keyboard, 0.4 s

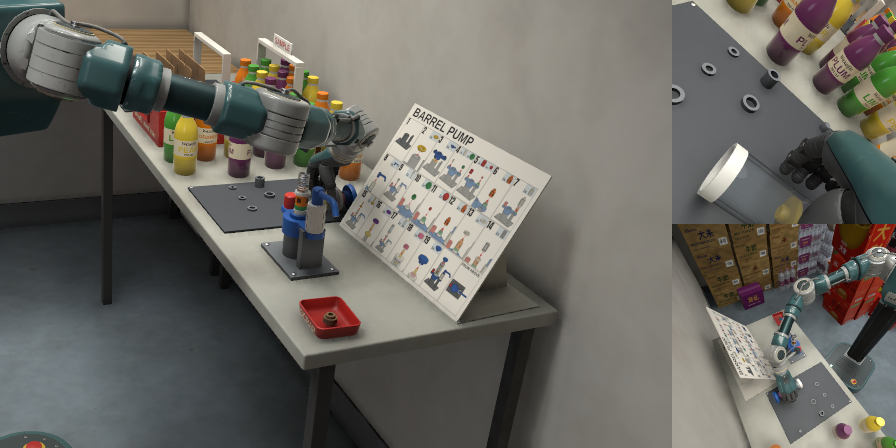R 47 727 1769, 6 100 3, -46 0 89, 72, tips 15 3 125, 21 91 126, 4 90 125, -12 91 122, -28 92 108. Base. Camera 763, 4 40 91, 99 -11 0

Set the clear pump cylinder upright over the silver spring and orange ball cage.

> x10 thumb 0 4 0 index 0 -5 0 middle 0 -5 0 ring 0 -5 0 little 0 -8 0
